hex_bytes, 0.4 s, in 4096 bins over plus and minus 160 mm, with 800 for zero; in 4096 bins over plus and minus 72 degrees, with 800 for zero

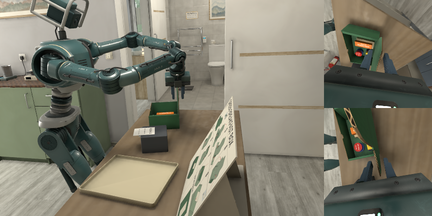R 53 344 1209, 0 94 34, 100 1 -1, 32. L 60 342 1479, 0 94 -34, 100 -1 -2, 32. Base. Camera 522, -2 31 95, 100 6 0

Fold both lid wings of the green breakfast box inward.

7FB7F4801800800800FFF7FC7FC810800800800FFF800800800
